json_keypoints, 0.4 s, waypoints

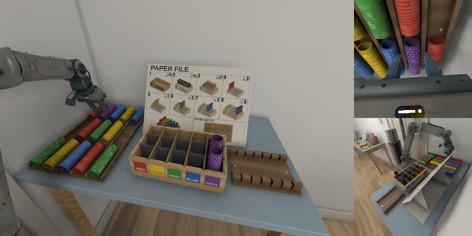R 611 224 58, 35 4 -93, -12 99 0, 44. Camera 95 -320 427, 80 26 -54, 30 -95 -1
{"arm": {"points": [568.9, 218.9, 170.5, 615.1, 192.0, 58.4, 607.6, 255.3, 58.3]}}

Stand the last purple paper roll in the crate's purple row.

{"arm": {"points": [582.2, 219.6, 138.0, 628.5, 192.7, 26.0, 621.0, 256.1, 25.9]}}
